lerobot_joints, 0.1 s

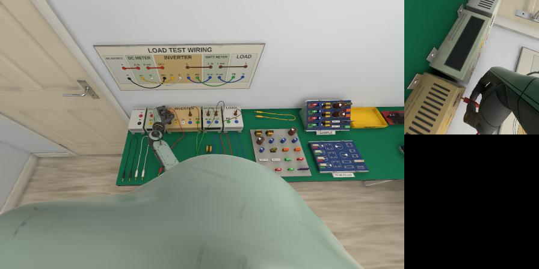R joints -48 11 74 -71 -34 -2, 621 363 86, 87 -38 -32, 40 92 -1, 0, tips 23 44 128, 25 67 131, 8 55 76, -14 52 67. Torso joints 727. Base. Head 15 61. Camera 93 17 889, 46 12 -88, 26 -97 0
{"j1.pos": -48.3, "j2.pos": 11.0, "j3.pos": 73.6, "j4.pos": -70.6, "j5.pos": -34.5, "j6.pos": -2.2, "grip.pos": 0, "thumb_x.pos": 23.5, "thumb_y.pos": 44.3, "thumb_z.pos": 128.4, "index_x.pos": 24.8, "index_y.pos": 66.6, "index_z.pos": 130.7, "middle_x.pos": 8.2, "middle_y.pos": 54.6, "middle_z.pos": 75.7, "ring_x.pos": -13.6, "ring_y.pos": 52.2, "ring_z.pos": 67.1, "t1.pos": 726.8, "forward.pos": 0.0, "left.pos": 0.0, "turn_left.pos": 0.0, "pan.pos": 15.1, "tilt.pos": 61.4}

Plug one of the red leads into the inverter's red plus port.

{"j1.pos": -48.3, "j2.pos": 10.9, "j3.pos": 73.1, "j4.pos": -71.2, "j5.pos": -34.3, "j6.pos": -1.5, "grip.pos": 0, "thumb_x.pos": 25.4, "thumb_y.pos": 68.1, "thumb_z.pos": 114.3, "index_x.pos": 30.7, "index_y.pos": 42.4, "index_z.pos": 111.6, "middle_x.pos": 8.2, "middle_y.pos": 54.6, "middle_z.pos": 75.8, "ring_x.pos": -13.6, "ring_y.pos": 52.2, "ring_z.pos": 67.6, "t1.pos": 726.7, "forward.pos": 0.0, "left.pos": 0.0, "turn_left.pos": 0.0, "pan.pos": 15.2, "tilt.pos": 61.4}
